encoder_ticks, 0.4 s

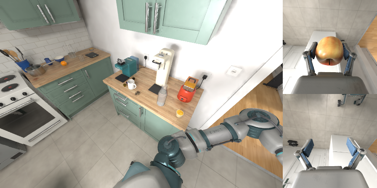R joints -1 117 21 116 -59 92 -148, 352 -385 419, -1 0 -100, 0 100 0, 96. L joints 122 42 -96 114 -74 89 -117, 439 143 402, 19 -3 -98, 15 99 0, 72. Torso joints 362. Base. Head 119 46. Camera -28 71 927, -34 61 -72, 87 49 0
2031,3379,2285,3368,1381,3094,369,96,3441,2525,950,3349,1206,3055,718,72,362,0,0,2048,3403,2569

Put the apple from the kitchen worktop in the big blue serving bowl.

2035,3375,2284,3370,1379,3095,370,96,3442,2524,951,3349,1206,3056,720,62,362,11,6,2069,3403,2569
